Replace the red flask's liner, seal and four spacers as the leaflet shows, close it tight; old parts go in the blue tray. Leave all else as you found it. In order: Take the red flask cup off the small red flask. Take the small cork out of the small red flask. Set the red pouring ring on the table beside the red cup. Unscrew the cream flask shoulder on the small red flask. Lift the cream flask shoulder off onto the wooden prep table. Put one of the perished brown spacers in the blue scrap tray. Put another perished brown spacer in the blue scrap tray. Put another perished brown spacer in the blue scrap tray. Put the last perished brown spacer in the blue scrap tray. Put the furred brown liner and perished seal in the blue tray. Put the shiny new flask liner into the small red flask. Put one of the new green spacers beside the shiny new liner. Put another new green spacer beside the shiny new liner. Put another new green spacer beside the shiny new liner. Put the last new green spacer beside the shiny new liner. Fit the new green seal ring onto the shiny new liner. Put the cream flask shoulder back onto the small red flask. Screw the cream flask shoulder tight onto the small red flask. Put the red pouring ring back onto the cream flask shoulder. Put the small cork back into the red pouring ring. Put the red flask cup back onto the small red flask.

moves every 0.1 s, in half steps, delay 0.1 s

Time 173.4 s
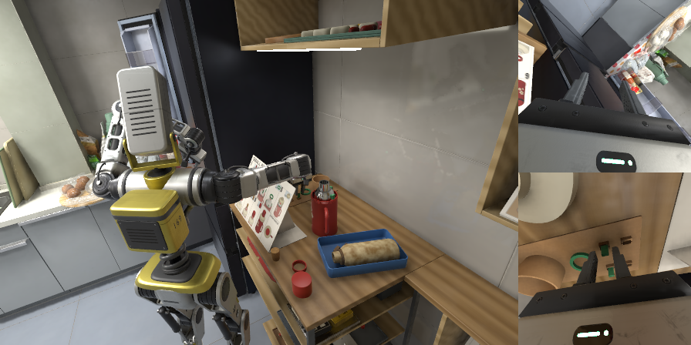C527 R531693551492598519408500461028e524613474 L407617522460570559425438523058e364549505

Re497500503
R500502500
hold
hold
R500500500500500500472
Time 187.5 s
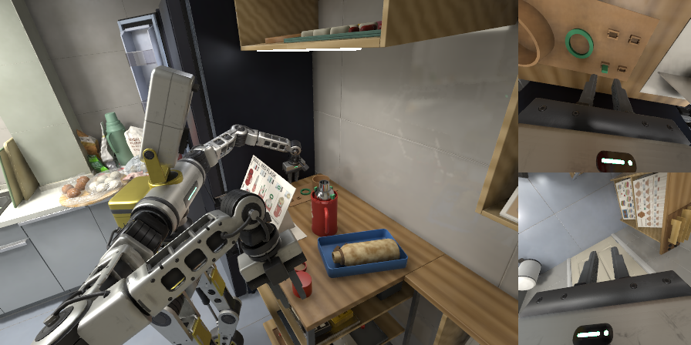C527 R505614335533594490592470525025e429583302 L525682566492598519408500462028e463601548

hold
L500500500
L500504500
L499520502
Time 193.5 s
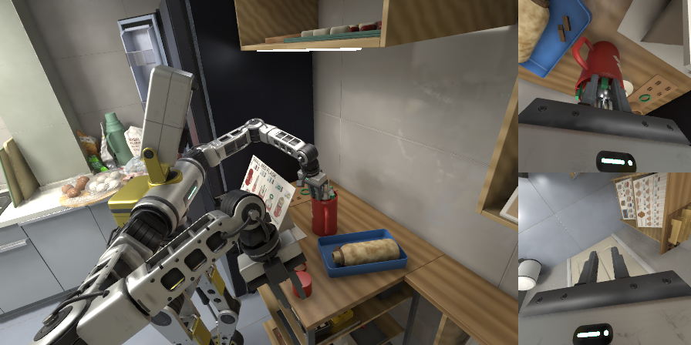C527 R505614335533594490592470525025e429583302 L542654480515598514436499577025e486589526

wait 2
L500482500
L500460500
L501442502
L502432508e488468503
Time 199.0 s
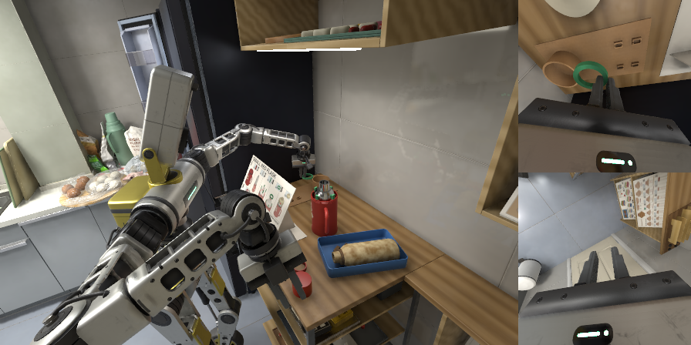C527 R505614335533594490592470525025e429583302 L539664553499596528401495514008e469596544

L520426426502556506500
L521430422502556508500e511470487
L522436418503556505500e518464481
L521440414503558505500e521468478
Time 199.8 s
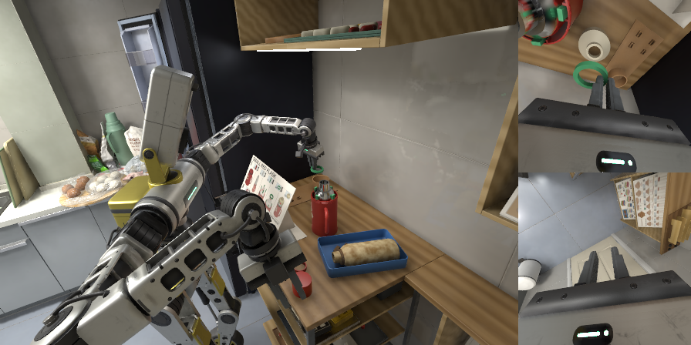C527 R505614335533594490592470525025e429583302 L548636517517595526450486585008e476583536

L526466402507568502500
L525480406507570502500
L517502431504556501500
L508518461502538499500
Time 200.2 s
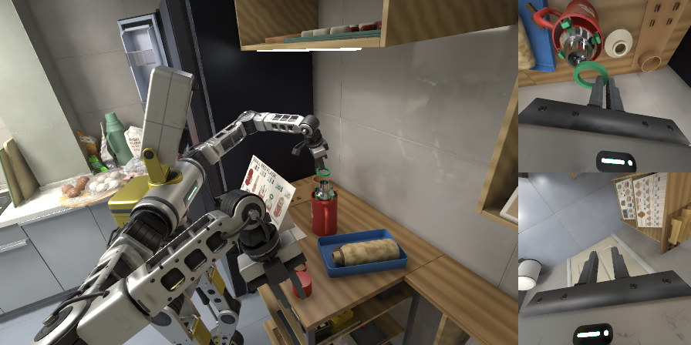C527 R505614335533594490592470525025e429583302 L553630496527594520498480598008e481581529

L504514484500520500500
L501506498
hold
hold
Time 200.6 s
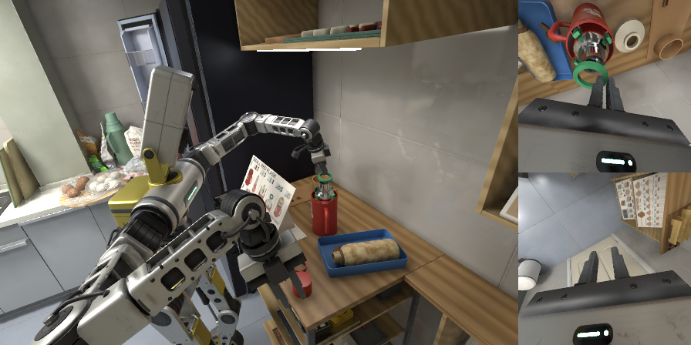C527 R505614335533594490592470525025e429583302 L554632493530594517511479597008e482582529

L500512500
L498522501
L499524502
L501520504
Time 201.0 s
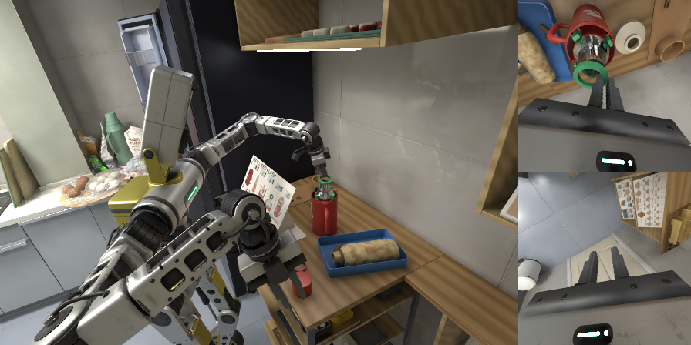C527 R505614335533594490592470525025e429583302 L554636493530594517511479597008e482583530

L502512506
L502506506
L502504506494500500500e495498505
L501506504486500502500
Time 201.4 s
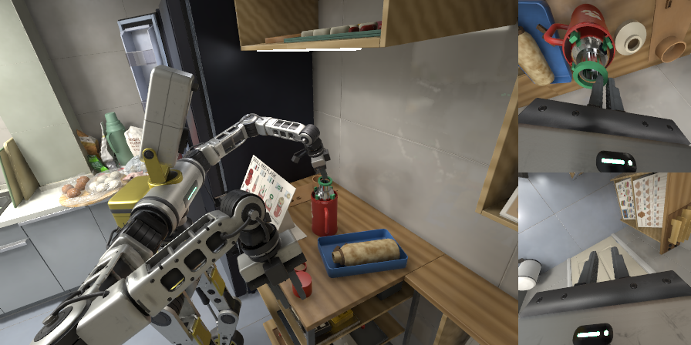C527 R505614335533594490592470525025e429583302 L554638494529594515511482598008e481584530

L501508504482500503500
L500510500480500501500
L500510500482500501500
L501508502486500502500
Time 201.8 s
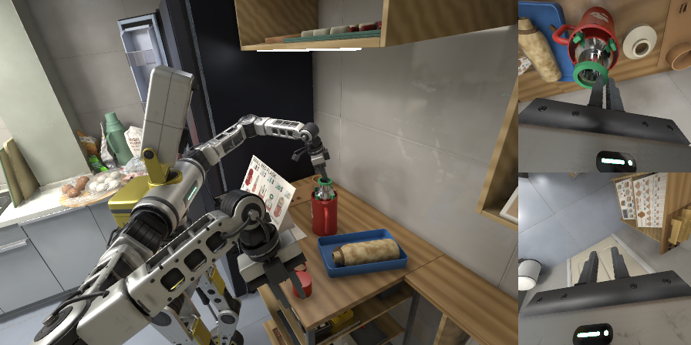C527 R505614335533594490592470525025e429583302 L554639494528596501511496599008e479586534

L501508502492500502500
hold
L500506500
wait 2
L500496500510500499500
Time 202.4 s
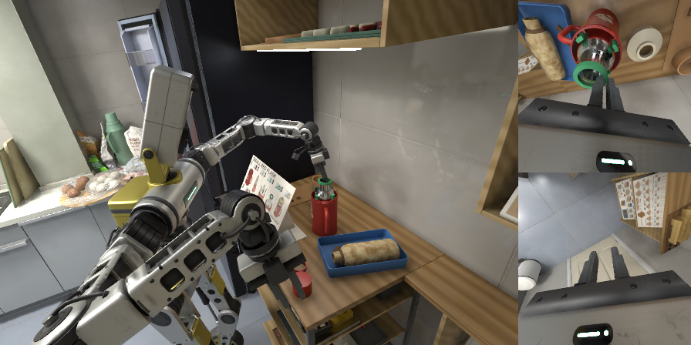C527 R505614335533594490592470525025e429583302 L554639494528596497511500599008e478587535

L499484498518500499500
L500474494522500496500
L500472494522500496500
L499476496518500499500
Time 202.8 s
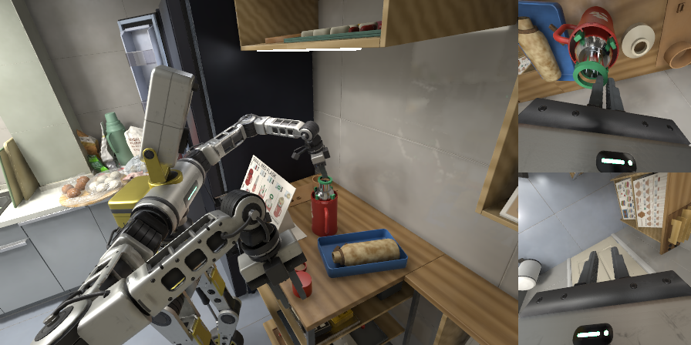C527 R505614335533594490592470525025e429583302 L554635493529595509511487599008e480583531

L499484498513500501500
L501490498
L499496498502500499500
hold
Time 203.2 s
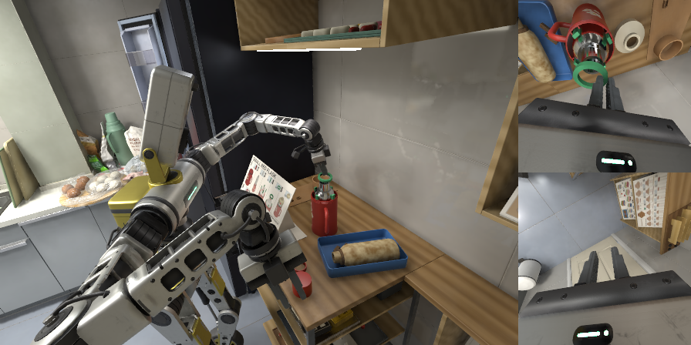C527 R505614335533594490592470525025e429583302 L554632493529594517511480597008e482582529

hold
L502512501
L502524501
L501526504
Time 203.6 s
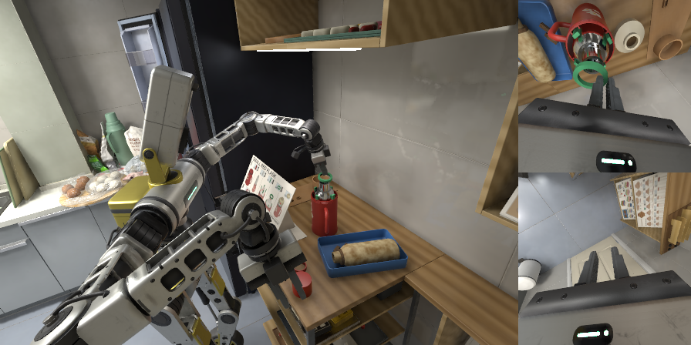C527 R505614335533594490592470525025e429583302 L554634493529594517511479597008e482583529

L501520504
L502512506
L500506506
L500504506494500500500
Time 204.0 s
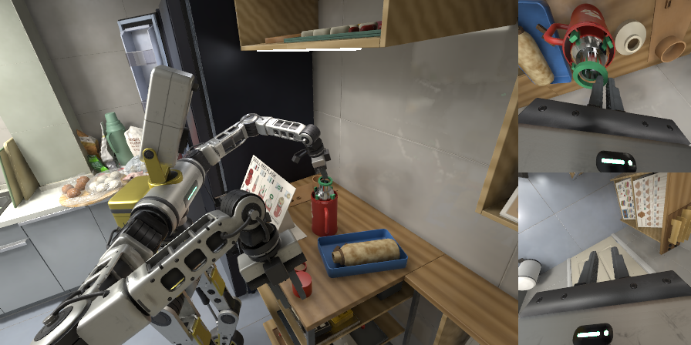C527 R505614335533594490592470525025e429583302 L554637494529594517511479597008e482584530

L501508504486500502500
L501510502482500503500
L501510502480500501500
L501510502482500501500
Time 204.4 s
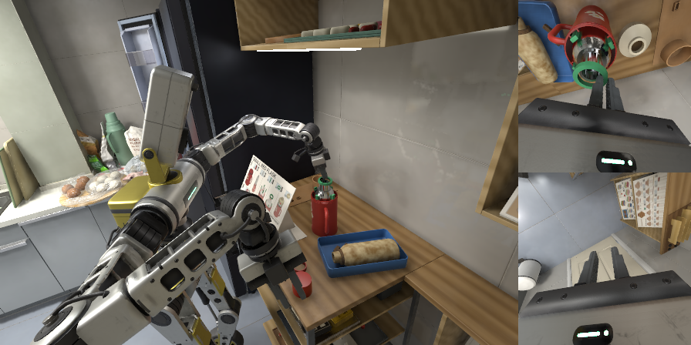C527 R505614335533594490592470525025e429583302 L554639494528596506511491599008e479586533

L501508502486500502500
L500506500492500502500
hold
hold
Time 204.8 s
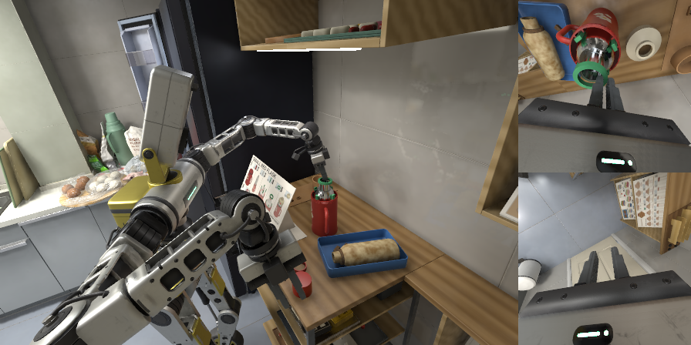C527 R505614335533594490592470525025e429583302 L554639494528596497511500599008e478588535

hold
L500496500508500500500
L499484498518500499500
L500474494522500498500
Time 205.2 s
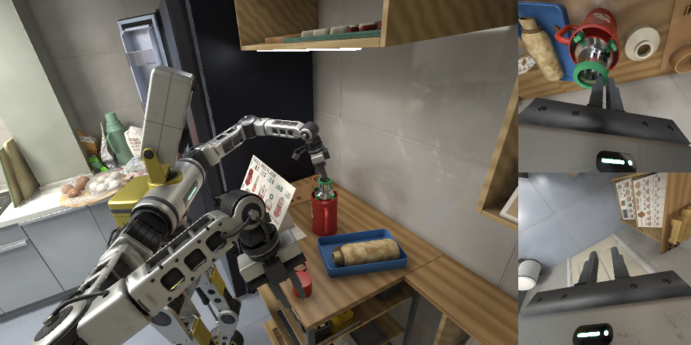C527 R505614335533594490592470525025e429583302 L554638494528596503511494599008e479586533

L500470494522500496500e512468476
L501476496518500497500e507474481
L499482496512500499500
L499492498506500500500
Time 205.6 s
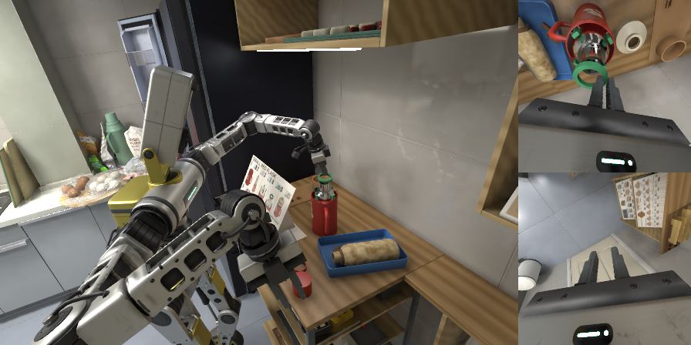C527 R505614335533594490592470525025e429583302 L554633493530594516510480597008e481581529

hold
hold
hold
L498512499
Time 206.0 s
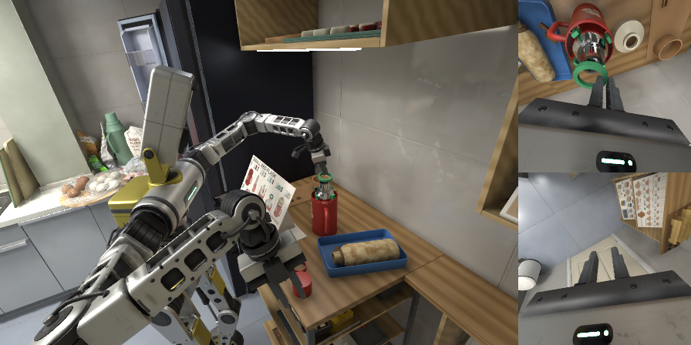C527 R505614335533594490592470525025e429583302 L554632493529594517511479597008e482581529

L497522497
L498524499
L498520501
L499512504
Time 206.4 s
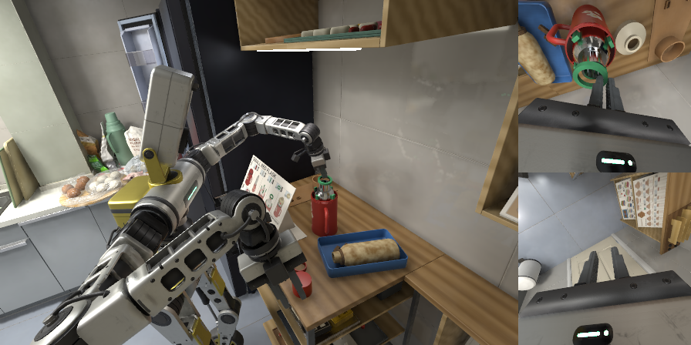C527 R505614335533594490592470525025e429583302 L553637493529594517511479597008e482583529

L502506508
L502504506494500500500
L501506502485500500500
L501508502482500501500
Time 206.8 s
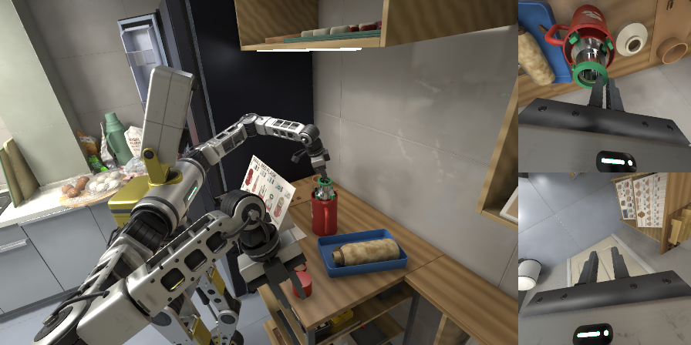C527 R505614335533594490592470525025e429583302 L554638494529595512511484598008e480584531

L501508502480500503500
L500508500482500503500
L500506500484500502500
L500506500
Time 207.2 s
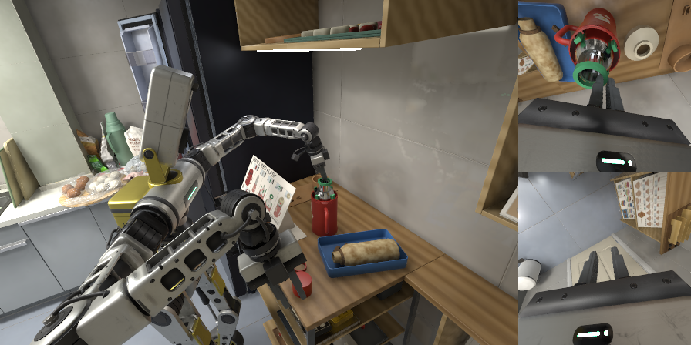C527 R505614335533594490592470525025e429583302 L553639494527596498511499599008e478587534

hold
L500502500500500500500
hold
L502502499500500500510
hold
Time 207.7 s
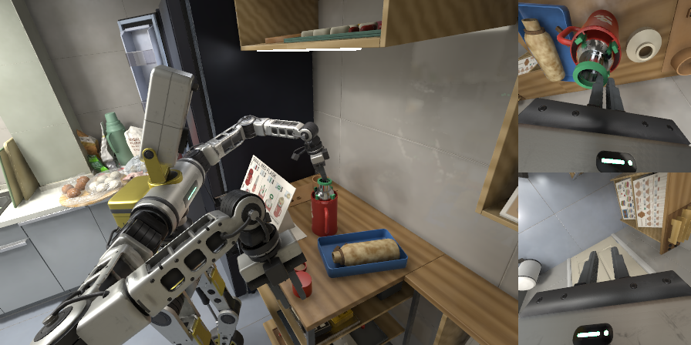C527 R505614335533594490592470525025e429583302 L553640494527596497511500599009e478587535

hold
L500500500
hold
hold
L500484500
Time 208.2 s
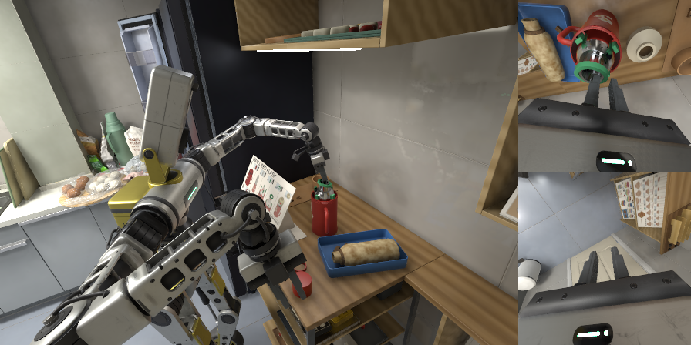C527 R505614335533594490592470525025e429583302 L554640494527596497511500599018e478587535

L500468500500496500500
L498470499495482503500
L497482497489464507500
L496492493487440512500
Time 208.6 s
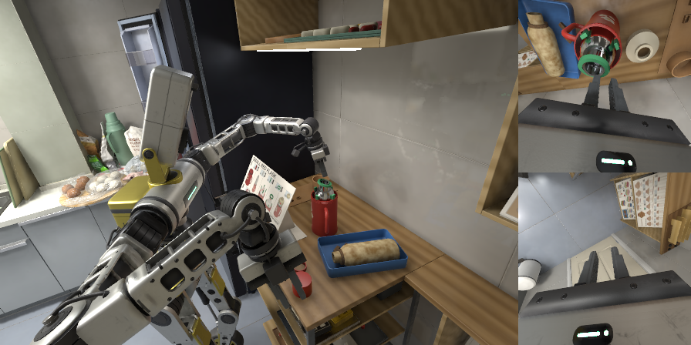C527 R505614335533594490592470525025e429583302 L553634494525597497496504600018e479585534

L495498489485422514500e515486479
L494500487485414514500
L496500486485412514500
L497500488488412516500
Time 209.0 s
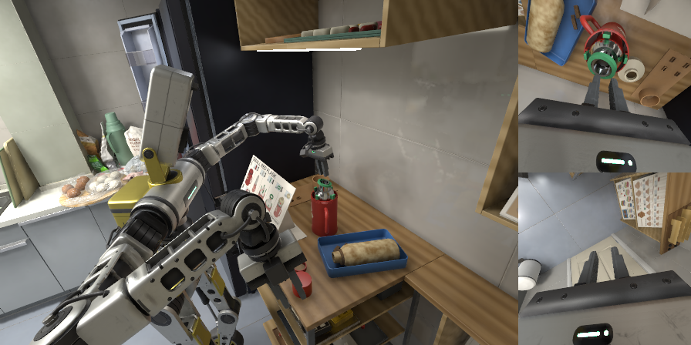C527 R505614335533594490592470525025e429583302 L552634491515599499437511577018e482583529

L497498488490412517500
L497498488493410514500
L497500488497414513519e517488471
L498504492499430511500
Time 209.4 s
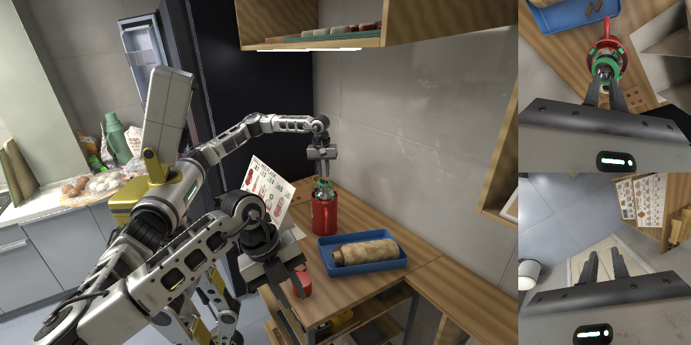C527 R505614335533594490592470525025e429583302 L552634489504600500402504521023e486582523

L499506496498450509500
L498506499499472504500
hold
L500500500
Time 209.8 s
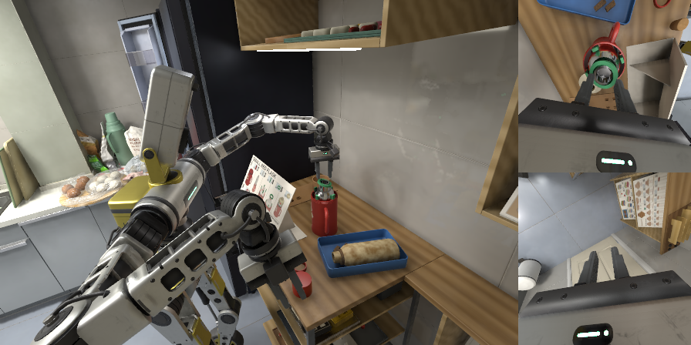C527 R505614335533594490592470525025e429583302 L551635488500600500400500496037e487582521

hold
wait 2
L500508500
L500516500
L500518500
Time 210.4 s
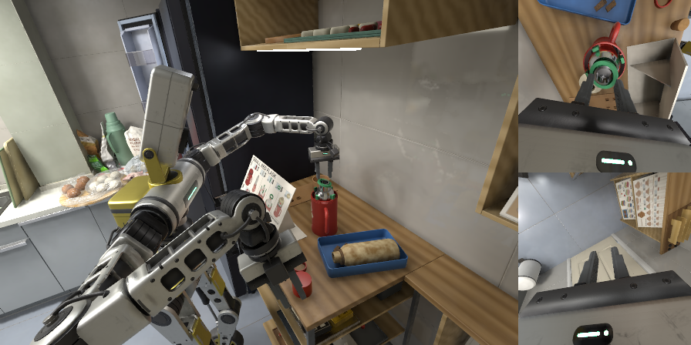C527 R505614335533594490592470525025e429583302 L551636488500600500400500497037e487582521

L500516500
L498510501
L496506501
L496504499
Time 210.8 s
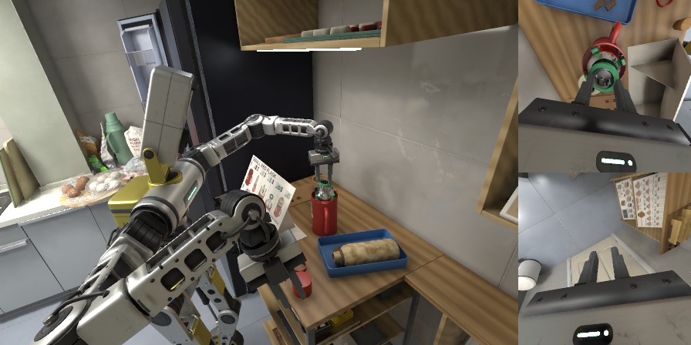C527 R505614335533594490592470525025e429583302 L551639488500600500400500497037e487583522

L496500499
L496492499
L496484499
L498482501
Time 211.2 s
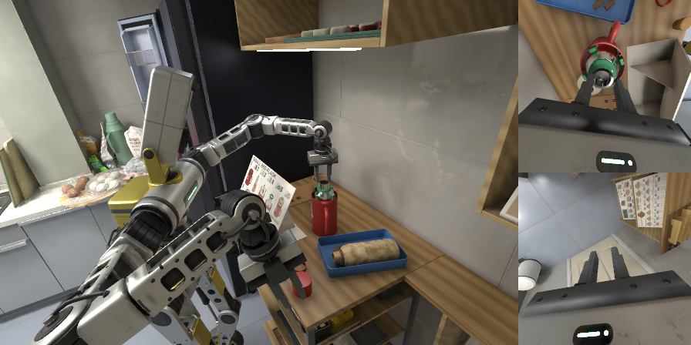C527 R505614335533594490592470525025e429583302 L550637488500600500400500497037e487583523

L500482500
L502488499
hold
L500500500
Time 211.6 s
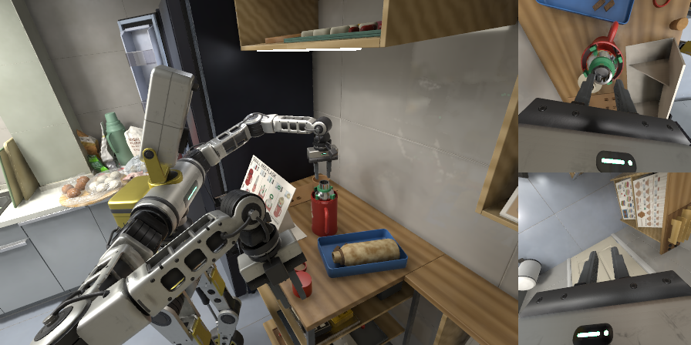C527 R505614335533594490592470525025e429583302 L550635488500600500400500497037e487582522

hold
L501500502500498500540
L506502515500492500540
L511506534500484500529
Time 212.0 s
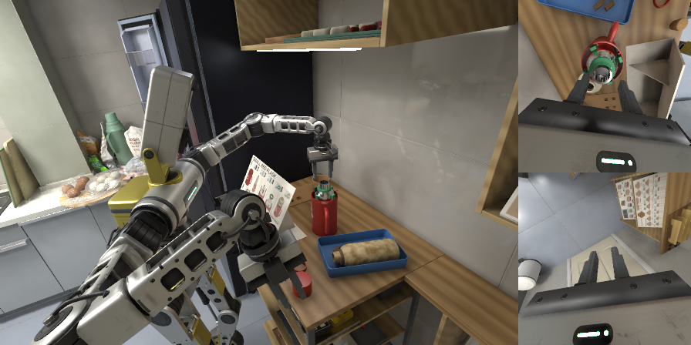C527 R505614335533594490592470525025e429583302 L551635489500600500400500494077e486582522

L515520556500478500500
L517532570500472500500
L514546575500470500500
L509558572500472500500
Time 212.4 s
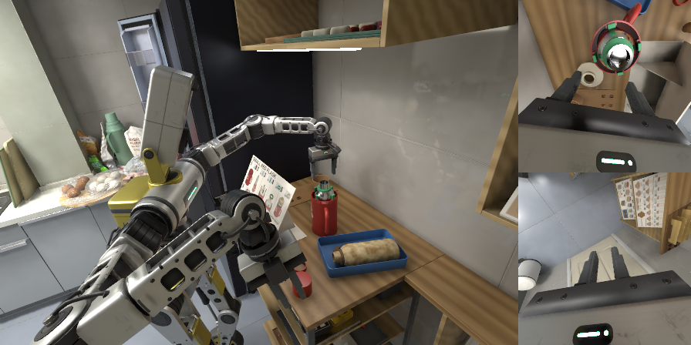C527 R505614335533594490592470525025e429583302 L554642503500600500403500474081e485586526

L505568567500474500500
L504572561500474500500
L504576555500476500500e500526506
L507578550500478500500
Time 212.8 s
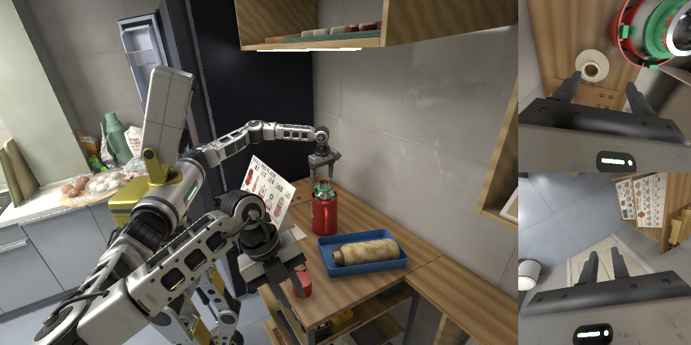C527 R505614335533594490592470525025e429583302 L555660518500600500411499454081e485593529

L512576544502478499500
L513572542502482499500
L512554530499490498500
L510534520499496498500
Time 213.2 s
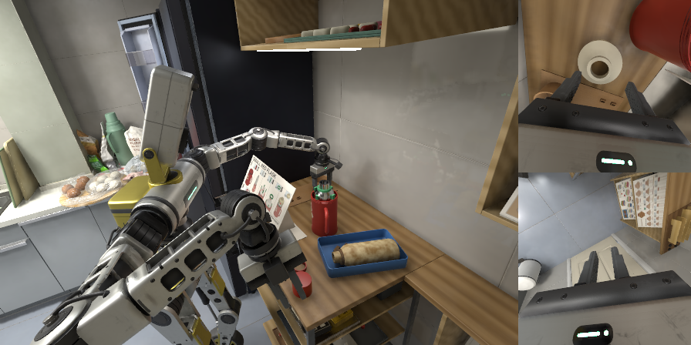C527 R505614335533594490592470525025e429583302 L557673526500600500417500445081e487601526

L506514509
L502504501
hold
hold
L500520500
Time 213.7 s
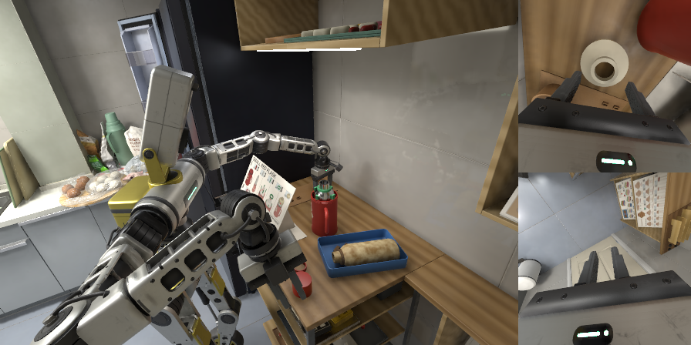C527 R505614335533594490592470525025e429583302 L558675527500600500417500444081e488603525

L502540501
L502550499
L500548500
L500540500
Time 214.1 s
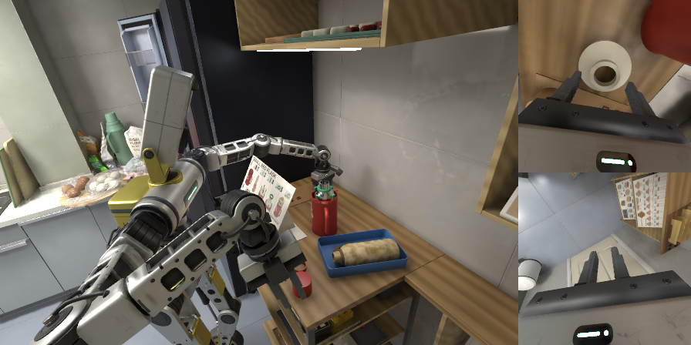C527 R505614335533594490592470525025e429583302 L558683527500600500417500444081e489608522

L500526500
L500512500
L500504500
hold
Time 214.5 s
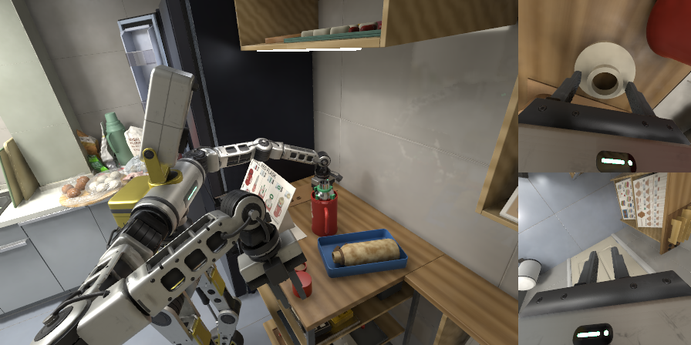C527 R505614335533594490592470525025e429583302 L558688527500600500417500444081e490611521

hold
L500500500500500500460
L500500500500500500460
L500500500500500500460
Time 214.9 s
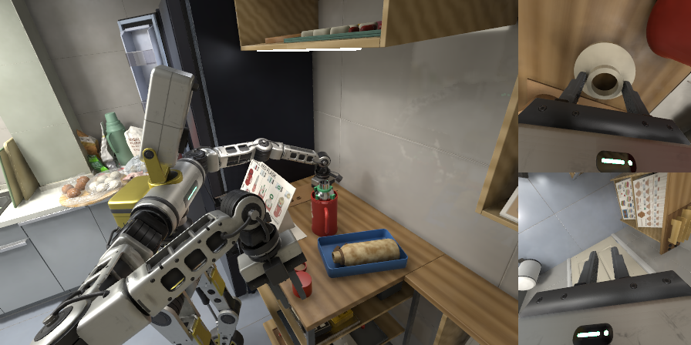C527 R505614335533594490592470525025e429583302 L558688527500600500417500444059e490611521

L500500500500500500490
L500500500500500500490
L500500500500500500490
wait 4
L500482500
L500462500
L501444502
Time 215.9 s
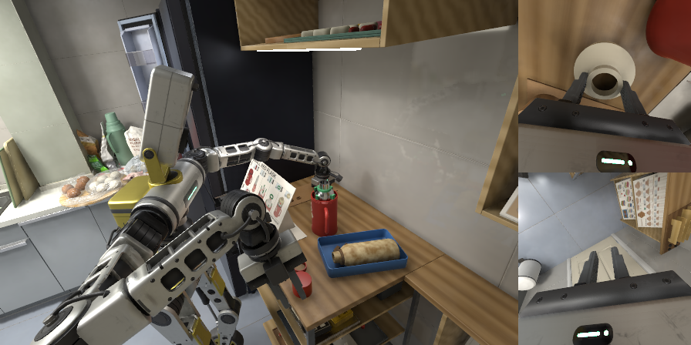C527 R505614335533594490592470525025e429583302 L558686527500600500417500444059e489608522

L501432498
L503416495500496500500
L501404489501492502500
L502404485501484502500
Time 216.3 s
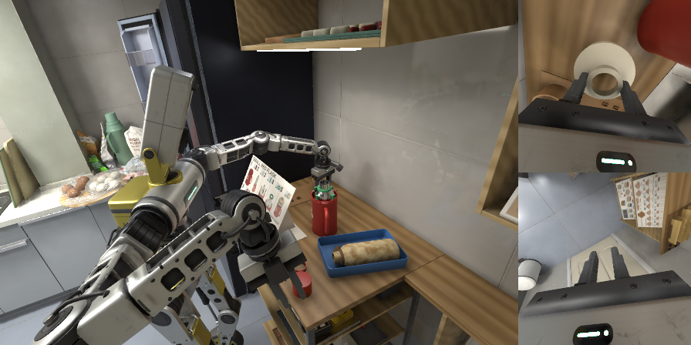C527 R505614335533594490592470525025e429583302 L559669526500600500418500443059e488599525

L503414481500476500500
L502434483500476500500
L501454487500484500500
L500478494500492500500
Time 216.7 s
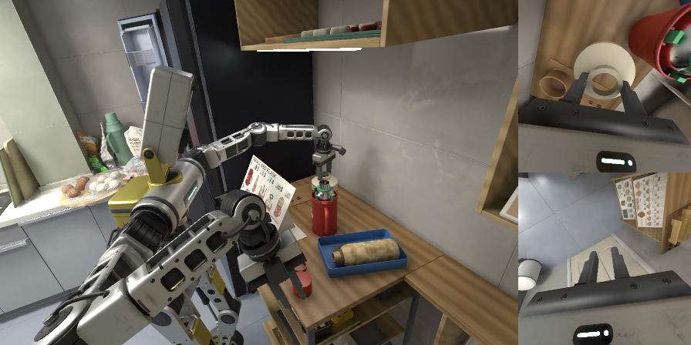C527 R505614335533594490592470525025e429583302 L559652523500600500428500430059e487592525

L501494498
hold
L500500500
B500500501
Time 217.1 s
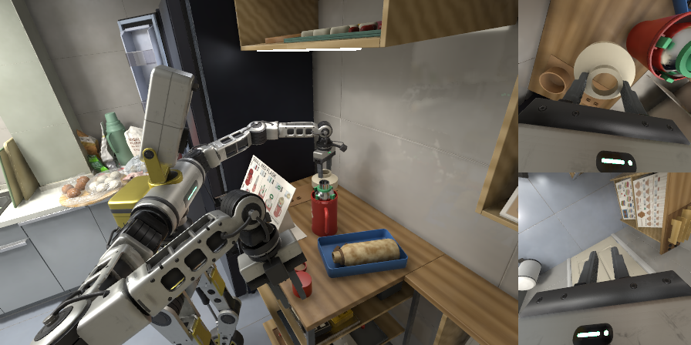C527 R505614335533594490592470525025e429583302 L559650522500600500430500429059e487592525

B500500511
B500500528
R501500504 L499500504 B500500544
B500500553
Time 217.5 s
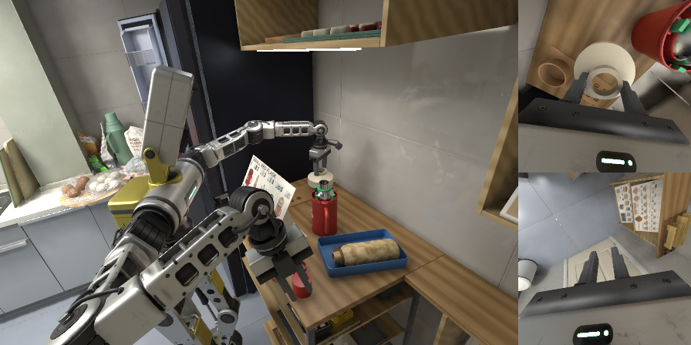C527 R512614342534594493590470532025e439583304 L552650534500600501435500424059e480592531

L499500502 B500500554
B500500545
B500500529
hold
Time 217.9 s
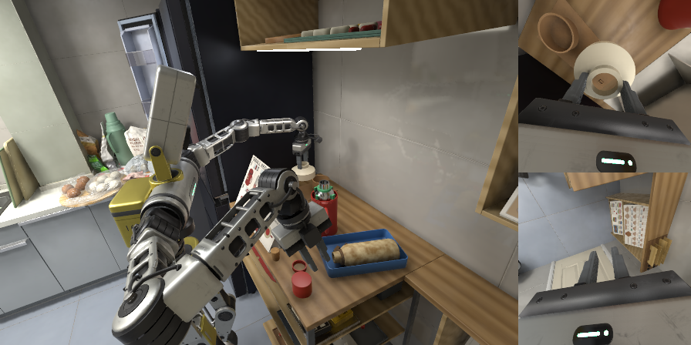C527 R523614358534594497585470544025e456583310 L536651553500600500446500416059e465592540

R499500496 L503498495
hold
hold
hold
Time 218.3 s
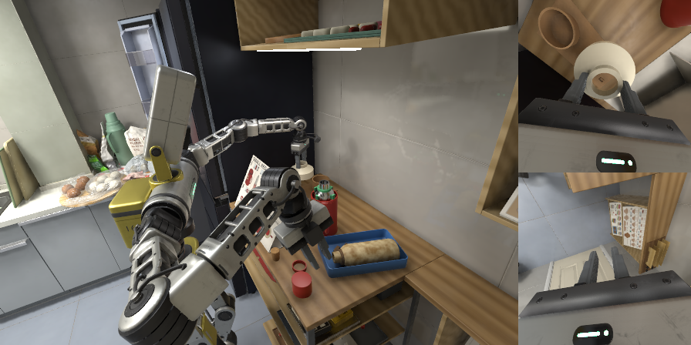C527 R523614357534594497585470543025e456583310 L536650552500600500446500416059e465592539

R505508517500492500525 L504490484500486500500
R510518539499482502500 L507476465500468500500
R518528561497466503500 L513458447500446500500
R523534579497448503500 L516446436500428500500
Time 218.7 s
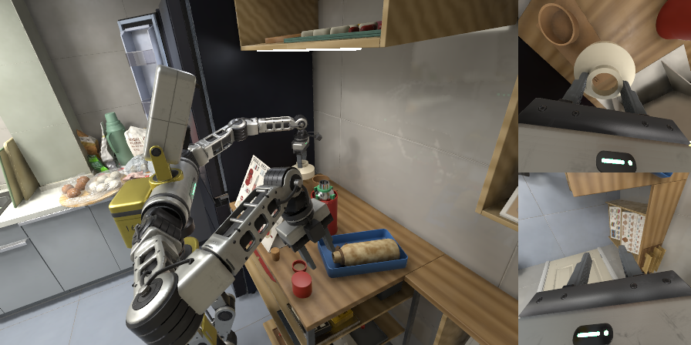C527 R525617365533594501578472556050e460582312 L538645545500600500468500405059e466589538

R526538588497436503500 L516440429500416500500
R527540592498428501500e549494537 L516442427498410501500
R525540595499424498500e547498537 L517446425498408501500
R525540593500422494500e548504539 L519450425500406500500
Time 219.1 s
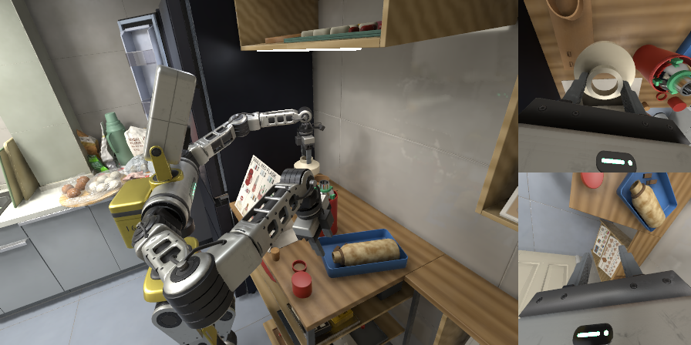C527 R531626386528595515539475588050e472581320 L542633529500600500533500406059e470582532

R525540593502420491500 L518454421500406500500
R525538595501422489500 L518460419500408500500
R523538595502426485500 L520466420500408500500
R523538595506428482500 L520470420500406500500
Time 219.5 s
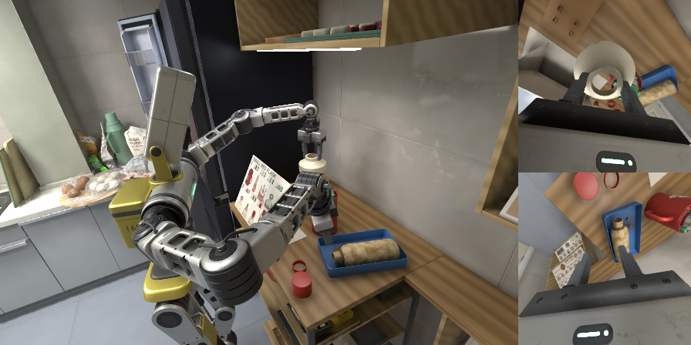C527 R536635407522593530481473595050e483585331 L546624512500600500587500450059e475577522

R523538595506430482500 L518474421500406500500
R523538593507432480500e543530559 L518482421500408500500
R523536593508434477500 L518494427500408500500
R523536593508436475500 L514506436498412501500
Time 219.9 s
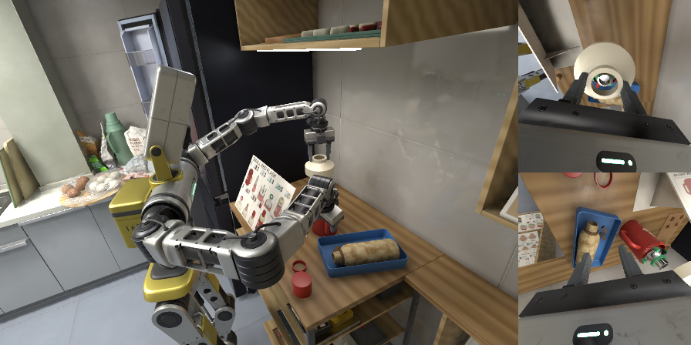C527 R541643427515588545433476570050e492592343 L550620494500600500598500519059e480575509

R523538595507438473500 L510518458499430498500e509498473
R523538593509440473500 L507524480499450498500
R522536589511442472500 L502516493500474500500
R520534584511448472500
